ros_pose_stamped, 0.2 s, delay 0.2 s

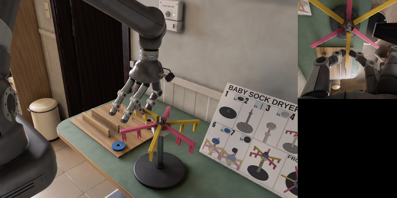R 521 5 1076, -8 0 -100, -100 2 8, 6, tips 0 -16 176, 30 118 162, 0 14 178, -30 117 163. Base. Camera -2 -524 1497, 63 62 -46, 70 -71 1
pose: {position: {x: 0.5208, y: 0.0053, z: 1.0763}, orientation: {x: 0.701, y: -0.712, z: -0.029, w: 0.027}}
gripper: {position: 0.0062}
thumb: {thumb_x: 0.0000, thumb_y: -0.0155, thumb_z: 0.1755}
index: {index_x: 0.0303, index_y: 0.1178, index_z: 0.1623}
middle: {middle_x: 0.0000, middle_y: 0.0140, middle_z: 0.1775}
ring: {ring_x: -0.0303, ring_y: 0.1175, ring_z: 0.1625}
base: {forward: 0.0000, left: 0.0000, turn_left: 0.000}

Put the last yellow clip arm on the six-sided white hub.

pose: {position: {x: 0.5217, y: 0.0049, z: 1.0743}, orientation: {x: 0.702, y: -0.711, z: -0.028, w: 0.027}}
gripper: {position: 0.0000}
thumb: {thumb_x: 0.0000, thumb_y: -0.0027, thumb_z: 0.1701}
index: {index_x: 0.0303, index_y: 0.1179, index_z: 0.1622}
middle: {middle_x: 0.0000, middle_y: -0.0051, middle_z: 0.1694}
ring: {ring_x: -0.0303, ring_y: 0.1176, ring_z: 0.1624}
base: {forward: 0.0001, left: 0.0000, turn_left: 0.000}
